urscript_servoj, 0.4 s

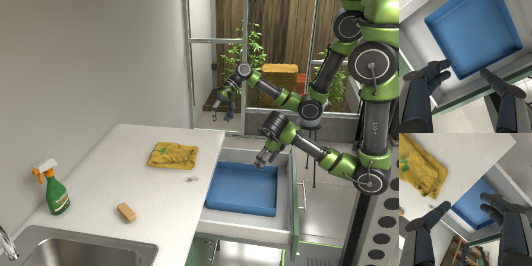R joints 5 10 111 43 -82 138, 578 -158 294, 17 24 -96, -66 -70 -29, 54, tips 0 -36 146, 12 35 147, -12 35 147. L joints -18 -16 130 39 -106 81, 355 64 222, 28 -8 -96, -55 -83 -10, 54, tips 0 36 145, 12 -35 146, -12 -35 147. Torso joints 735. Base. Camera 331 1169 994, 22 -84 -50, -97 -23 -5
servoj([0.0953, 0.1668, 1.9399, 0.7558, -1.4258, 2.4032]) # right
rq_move(145) # right
set_thumb([0.000, -0.036, 0.146]) # right
set_index([0.012, 0.035, 0.147]) # right
set_middle([-0.012, 0.035, 0.147]) # right
servoj([-0.3122, -0.2785, 2.2660, 0.6819, -1.8471, 1.4195]) # left
rq_move(146) # left
set_thumb([0.000, 0.036, 0.145]) # left
set_index([0.012, -0.035, 0.146]) # left
set_middle([-0.012, -0.035, 0.147]) # left
set_torso([0.735])
set_base([0.000, 0.000, 0.0000])

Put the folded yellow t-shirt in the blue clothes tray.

servoj([0.0588, 0.2195, 1.8179, 0.7223, -1.3481, 2.3906]) # right
rq_move(136) # right
set_thumb([0.000, -0.038, 0.146]) # right
set_index([0.012, 0.037, 0.147]) # right
set_middle([-0.012, 0.038, 0.147]) # right
servoj([-0.1750, -0.1400, 2.1463, 0.7291, -1.7175, 1.5663]) # left
rq_move(133) # left
set_thumb([0.000, 0.039, 0.145]) # left
set_index([0.012, -0.039, 0.146]) # left
set_middle([-0.012, -0.038, 0.147]) # left
set_base([0.000, 0.000, -0.0001])
